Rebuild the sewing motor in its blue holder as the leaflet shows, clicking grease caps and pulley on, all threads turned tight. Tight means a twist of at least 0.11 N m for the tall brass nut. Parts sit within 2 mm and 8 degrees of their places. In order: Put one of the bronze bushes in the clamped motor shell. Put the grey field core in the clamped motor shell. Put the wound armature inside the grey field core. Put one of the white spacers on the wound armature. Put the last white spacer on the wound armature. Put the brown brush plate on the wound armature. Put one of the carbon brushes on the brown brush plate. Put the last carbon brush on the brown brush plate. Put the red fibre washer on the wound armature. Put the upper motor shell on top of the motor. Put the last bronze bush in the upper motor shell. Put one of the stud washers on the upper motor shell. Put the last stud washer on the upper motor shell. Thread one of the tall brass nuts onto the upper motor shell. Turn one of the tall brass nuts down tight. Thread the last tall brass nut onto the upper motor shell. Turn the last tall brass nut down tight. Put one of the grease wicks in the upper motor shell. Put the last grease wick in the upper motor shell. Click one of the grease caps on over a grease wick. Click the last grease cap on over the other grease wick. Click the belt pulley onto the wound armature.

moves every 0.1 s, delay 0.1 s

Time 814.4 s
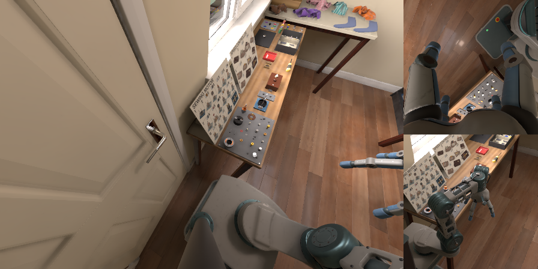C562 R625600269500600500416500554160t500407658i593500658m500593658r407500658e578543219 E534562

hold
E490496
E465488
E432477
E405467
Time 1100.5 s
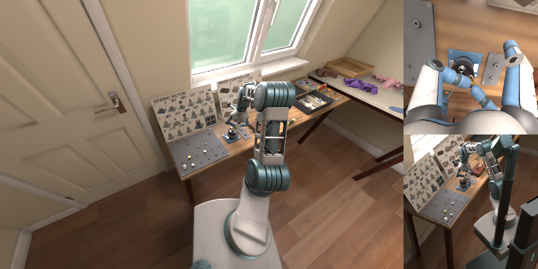C550 R552665406500600500597500475005t500488627i598500656m500512627r402500655e552562345 E499550

R500500499500554500500
R500500500500554500500e498499500
R500500500500552499500
R500500500500543499500
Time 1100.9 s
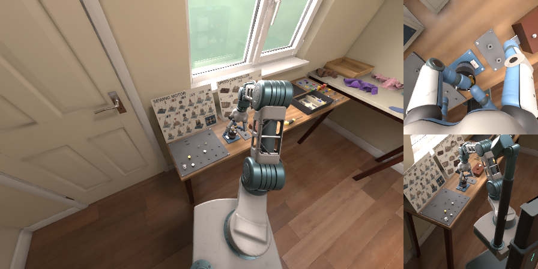C550 R552665406500600500541500409005t500488627i598500656m500512627r402500655e550561346 E499550

R500500500501532500500
R500500500501517500500
R500500500500506500500
hold
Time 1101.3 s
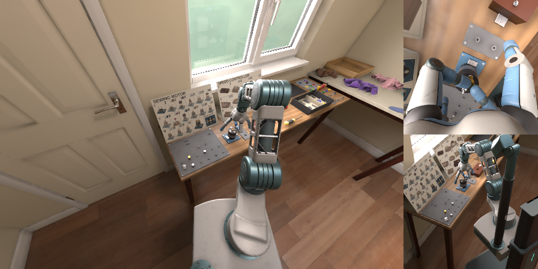C550 R552665406500600500512500401005t500488627i598500656m500512627r402500655e549561345 E499550

hold
Rt500504497m500495496r501500500
Rt500501499m500498499r501500500
Rt500499500m500501500r499500500
Rt500496500m500504500r499500500
hold
Ri506500497r494500497
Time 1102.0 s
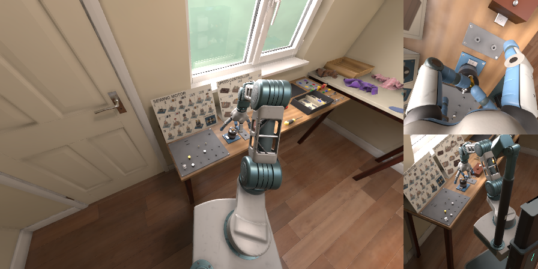C550 R552665406500600500512500401011t500485627i598500656m500515627r402500655e549561345 E499550

R500500500500498500500i515500491r486500492
R500499500500488500500i517500490r482500489
R500499500500476500500i516500489r484500489
R500499500500462500500i513500490r488500491
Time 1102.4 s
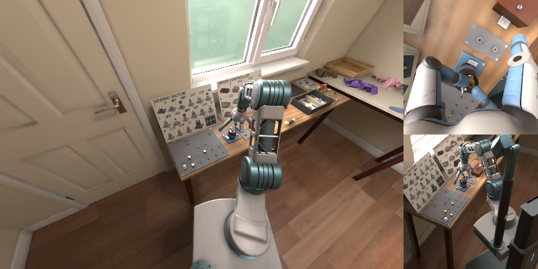C550 R552665406500600500524500403013t500484628i613500648m500516628r387500647e549561345 E499550

R500500500500451500500r492500493
R500500500500447500500i505500495
R500500500500446500500i503500497
R500500500500446500500r498500499
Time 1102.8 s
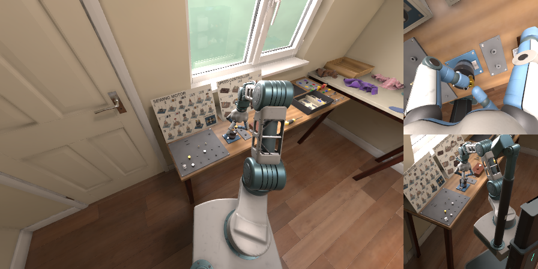C550 R552665406500600500581500442013t500484628i623500639m500516628r377500639e550561345 E499550

R500500500500445500500e508503498
R500500500500445500500
R501500499500446500500
R499500500500446500500
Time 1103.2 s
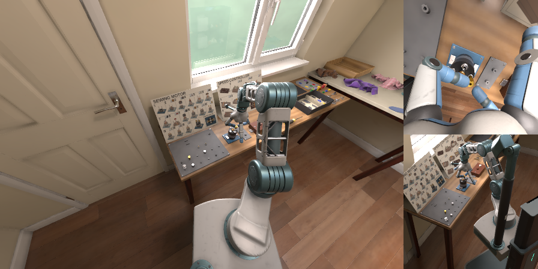C550 R552665406501600500598499519013t500484628i624500638m500516628r376500638e553562344 E499550

R499500500500446500500
R500500500499446500500
R500500500499446500500
R500500500500446500500
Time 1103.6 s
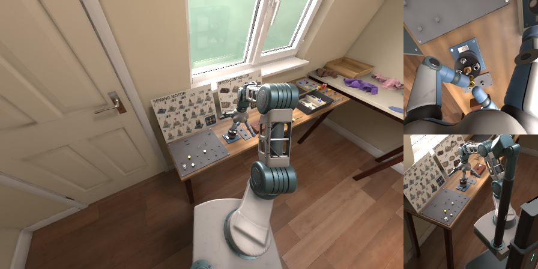C550 R552665406500600500545500589013t500484628i624500638m500516628r376500638e555563344 E499550

R501500500500446500500
R500500500500445500500
R500500500500445500500
R500499500500446500500e506505498
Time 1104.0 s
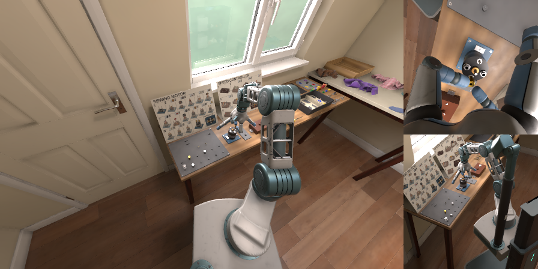C550 R552665406500600500466500594013t500484628i624500638m500516628r376500638e556564343 E499550

R500499500500446500500
R500500500500446500500
R499501500500446500500
R500500500500446500500
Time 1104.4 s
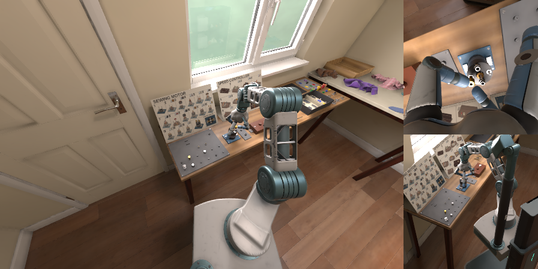C550 R552665406500600500413500550013t500484628i624500638m500516628r376500638e558566343 E499550

R501500500500446500500
R500500500500446500500
R499500500500445500500
R500500500500445500500
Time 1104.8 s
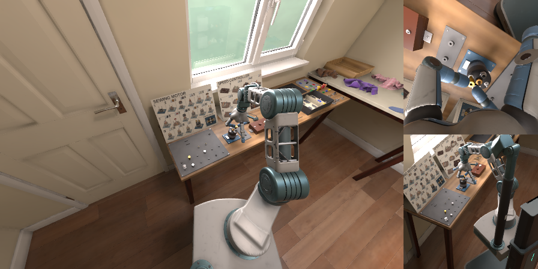C550 R552665406500600500404500472013t500484628i624500638m500516628r376500638e559567342 E499550

R500500500500446500500
R500500500501446500500
R500499500501448500500e503503496
R501500500500457500500
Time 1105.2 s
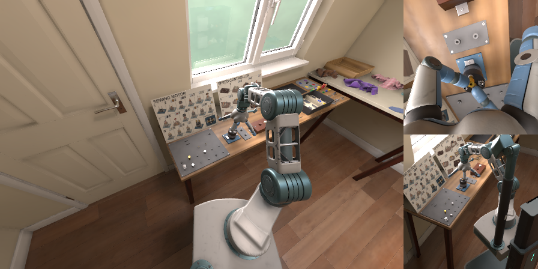C550 R552665406500600500454500411013t500484628i624500638m500516628r376500638e559568342 E499550

R500500499500468499500
R499500500500482500500
hold
R501500500500500500500
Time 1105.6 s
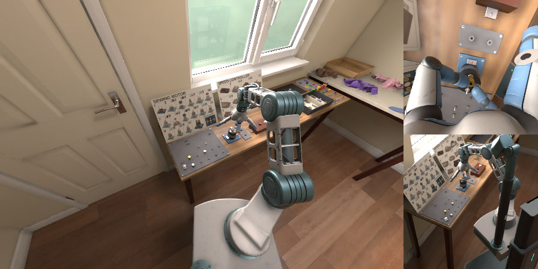C550 R552665406500600500492500400013t500484628i624500638m500516628r376500638e560569342 E499550

hold
Rt500505500m500495500
R500501500500501500500
Rt500505500m500495500
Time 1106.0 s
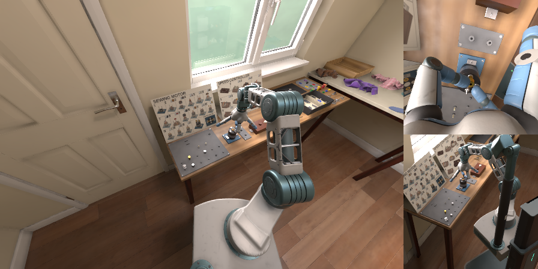C550 R552665406500600500492500400008t500486628i624500638m500514628r376500638e560568342 E499550

R500501500500501500500t500501500m500495500
R500502500500503500500t500502498i499500501m500497497r501500501
R500502500500513500500t500504496i496500504m500494494r504500503
R500502500500525500500t500506494i493500506m500492492r507500506
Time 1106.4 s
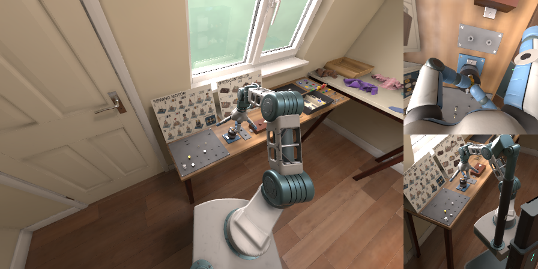C550 R552665406500600500487500401006t500488628i623500638m500513628r376500639e560568342 E499550

R500501500500538500500t500505495r507500506
R500501500500549500500i493500505m500492493r507500505
R500501500500554500500i493500505r507500505
R500501500500554500500i493500505r507500505e499500501
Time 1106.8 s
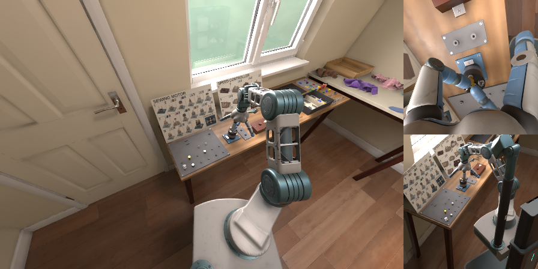C550 R552665406500600501433500426006t500488628i615500645m500513628r385500646e559567342 E499550

R500501500500554500500i493500505r507500505
R500501500500554500500i493500505r507500505
R500501500499554500500i493500504r507500504
R500501501499554500500i493500504r505500503
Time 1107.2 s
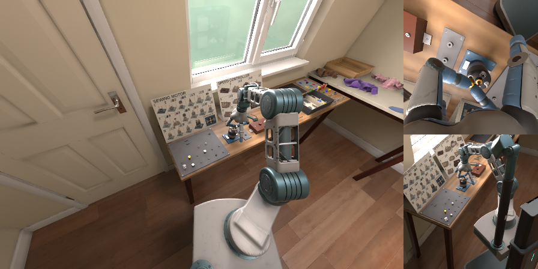C550 R552665406500600501400500496006t500488628i607500651m500513628r393500651e559566342 E499550

R500501501500555500500
R500501501500555500500i495500503r504500502
R500501501500554500500
R500501500500554500500e499499501
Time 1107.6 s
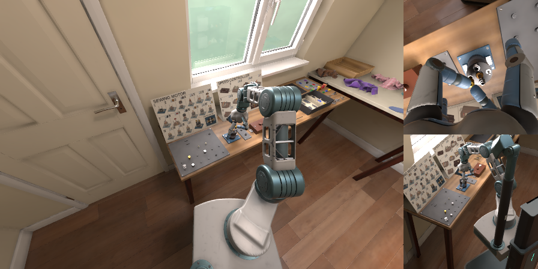C550 R552665406500600500428500570006t500488627i600500655m500513628r398500654e557565343 E499550

R501501500500554500500
R501501500500554500500i500500499r502500501
R501501500500555500500
R501500500500555501500i499500500r502500501
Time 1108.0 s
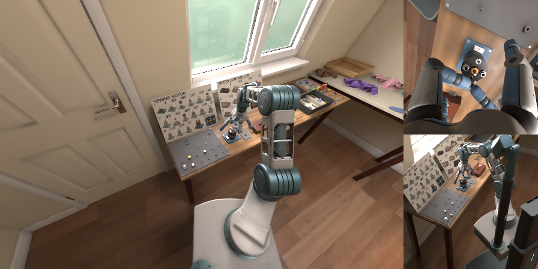C550 R552665406501600500501500600006t500488627i599500655m500513628r400500655e556564343 E499550

R500500500500554501500
R500501500500554500500
R501500500500554500500
R501500500500554500500e499499500
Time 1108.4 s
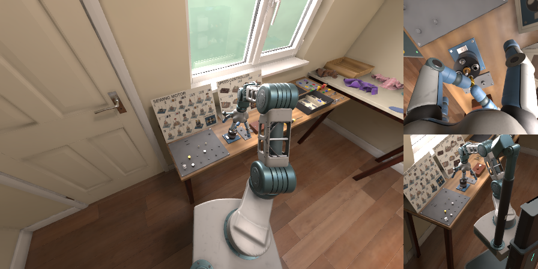C550 R552665406500600500573500569006t500488627i598500655m500513628r401500656e554563344 E499550

R501500500500554500500
R500500500500554500500
R500500500500555500500
R500500500500555500500
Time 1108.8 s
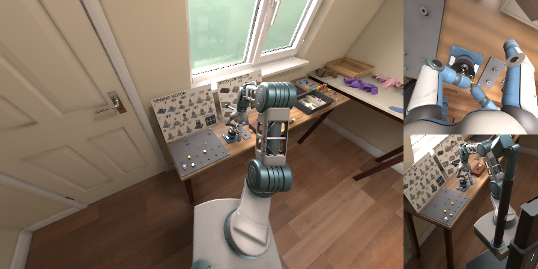C550 R552665406500600500600500495006t500488627i598500655m500513628r402500656e553562345 E499550

R500500500500554500500
R500500500500554500500
R500500500501554500500
R500500500500552499500e497499500
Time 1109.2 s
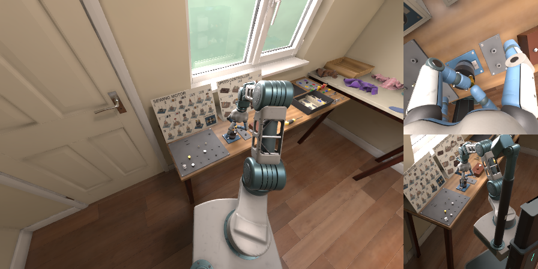C550 R552665406500600500566500425006t500488627i598500655m500513628r402500656e551561345 E499550

R500500500500543500500
R500500500500532500500
R500500500500518500500
hold
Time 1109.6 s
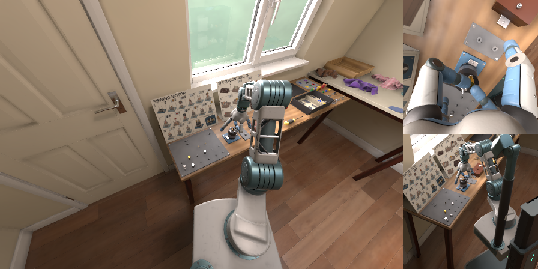C550 R552665406500600500514500401006t500488627i598500655m500513628r402500656e549561345 E499550

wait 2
Rt500503498m500496497
Rt500499500m500500501
Rt500498500m500502500
Rt500496500m500504500
hold
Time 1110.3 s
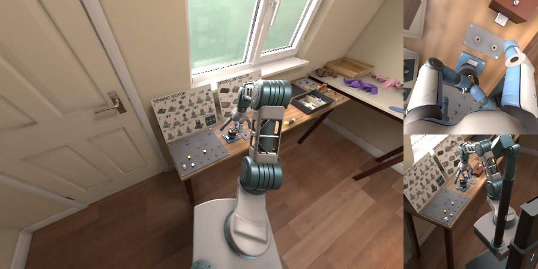C550 R552665406500600500512500401007t500487627i598500655m500513628r402500656e549561345 E499550

Ri512500494r488500493
Ri518500490r485500491
Ri520500487r485500491
R500500500500494500500i514500489r486500490
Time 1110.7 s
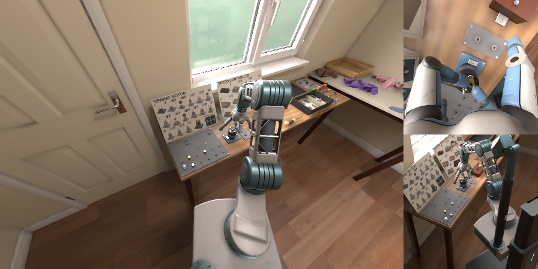C550 R552665406500600500512500401014t500484628i611500649m500516628r390500649e549561345 E499550

R500499500500483500500i507500494r489500491
R500499500500469500500i505500495
R500500500500456500500r495500496
R500500500500448500500i503500497
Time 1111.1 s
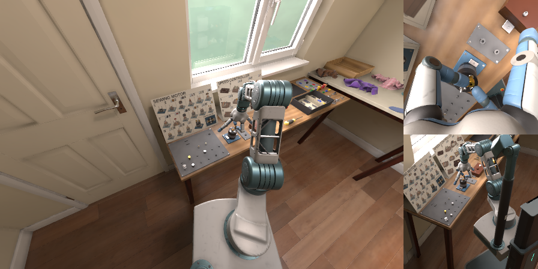C550 R552665406500600500536500407014t500484628i621500641m500517628r379500641e550561345 E499550

R500500500500446500500
R500500500501445500500
R500500500500445500500
R500499500500446500500
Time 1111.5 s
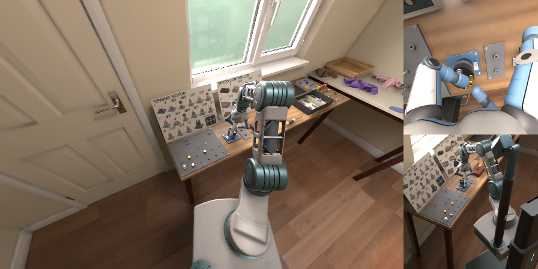C550 R552665406500600500592500460014t500484628i624500638m500517628r376500639e551562345 E499550

R500500500500446500500e508503498
R501500499500446500500
R501500499500446500500
R499500500500445500500
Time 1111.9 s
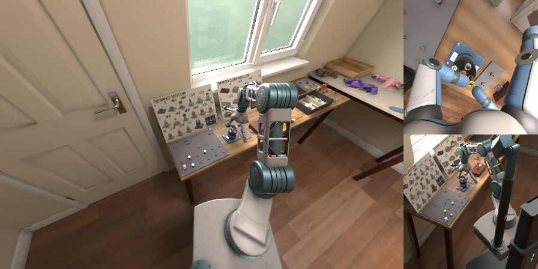C550 R552665406500600500592499538014t500483628i624500638m500517628r376500639e554563344 E499550

R499500500500445500500
R500500500500446500500
R500500500500446500500
R500500500500446500500
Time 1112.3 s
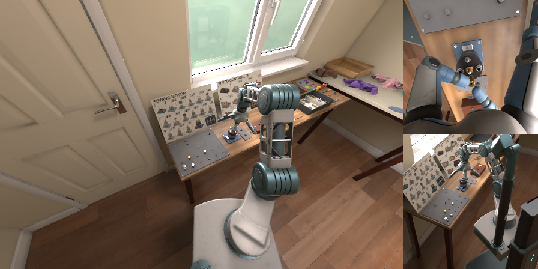C550 R552665406500600501535499593014t500483628i624500638m500517628r376500639e555564343 E499550

R501500500500446500500
R500500500500446499500
R500500500500446499500
R499500500500445500500e505506498
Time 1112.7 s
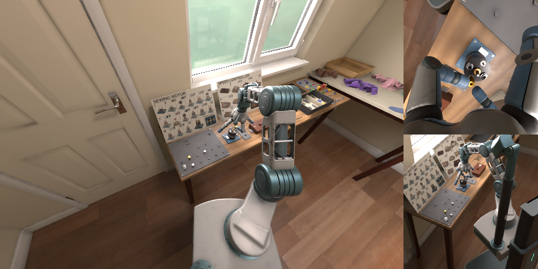C550 R552665406500600501457499590014t500483628i624500638m500517628r376500639e557564343 E499550

R501500500499445500500
R501500500500446500500
R499500501500446500500
R499500500500446500500
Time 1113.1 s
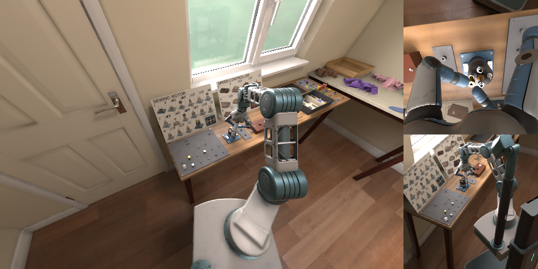C550 R552665406500600500405500531014t500483628i624500638m500517628r376500639e558566342 E499550

R500500500500446500500
R500500500500446500500
R500500500501446500500
R500500500501445500500
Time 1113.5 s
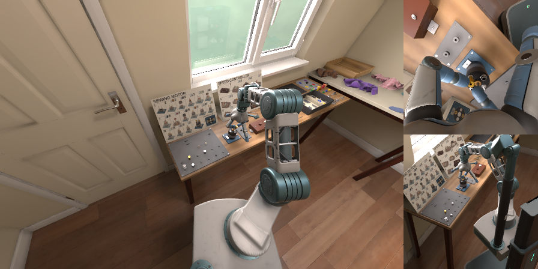C550 R552665406500600500412500453014t500483628i624500638m500517628r376500639e559567342 E499550

R501499500500445499500
R500500500500451499500
R499500500500462500500
R500500499500476500500
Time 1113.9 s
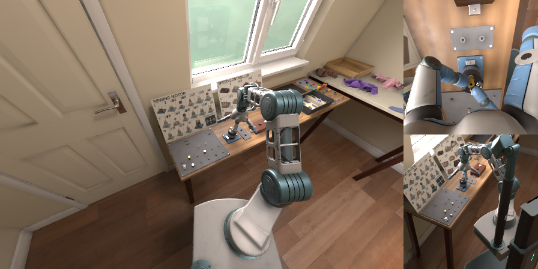C550 R552665406501600500471500404014t500483628i624500638m500517628r376500639e559568342 E499550

R500500500500490500500
R500500500
hold
hold
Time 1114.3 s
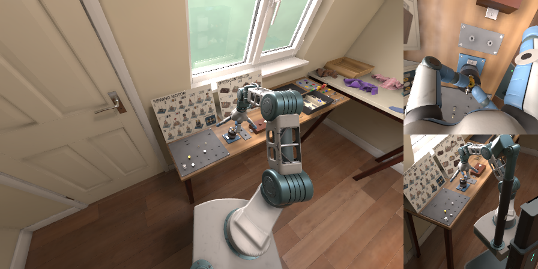C550 R552665406500600500492500400014t500483628i624500638m500517628r376500639e560568342 E499550

R500501500t500505500m500495500
R500502500500501500500
Rt500505500m500495500
R500500500500501500500t500500499m500499499
R500501500500502500500t500502497i498500502m500496496r501500501
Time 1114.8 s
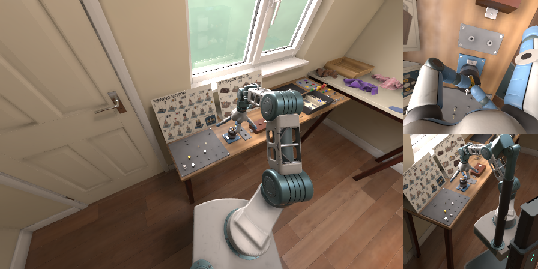C550 R552665406500600500491500400007t500487628i624500638m500513628r376500639e560568342 E499550

R500501500500504500500i497500503r502500502
R500502500500509500500i497500503r503500503e502503499
R500502500500516500500i495500504
R500502500500526500500t500503499i495500504r502500502
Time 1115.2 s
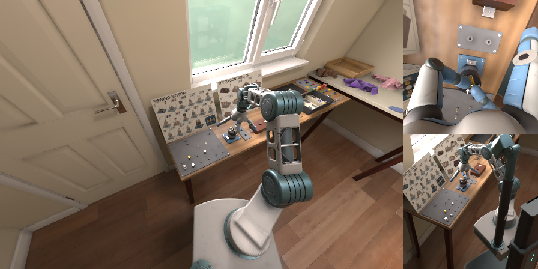C550 R552665406500600500484500401006t500487627i621500640m500513627r378500640e560569342 E499550

R500502500500535500500i495500504m500495497r502500502
R500502500500544500500i496500503r502500502
R500502500500552500500t500503498i496500503m500494496r502500502
R500503500500555500500t500504497i496500503r502500502
